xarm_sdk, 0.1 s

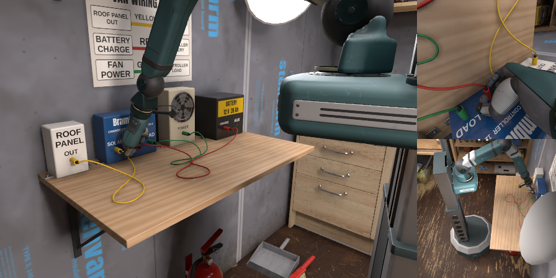R 648 -77 39, 43 -62 -65, 20 77 -60, 11, tips 17 28 106, 17 65 108, 6 43 74. Base. Camera 32 614 322, 44 -85 -27, -89 -46 1
arm.set_servo_cartesian([648.0, -77.4, 39.3, -137.4, 27.3, -171.9])
arm.set_gripper_position(99)
arm.move_thumb(17.0, 28.3, 106.2)
arm.move_index(17.4, 65.4, 107.8)
arm.move_middle(6.2, 43.5, 74.4)
base.move(0.0, 0.0, 0.0)

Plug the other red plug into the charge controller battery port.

arm.set_servo_cartesian([648.1, -76.4, 39.2, -137.4, 27.3, -172.4])
arm.set_gripper_position(35)
arm.move_thumb(18.0, 33.3, 106.2)
arm.move_index(18.4, 60.5, 107.8)
arm.move_middle(6.0, 43.8, 74.8)
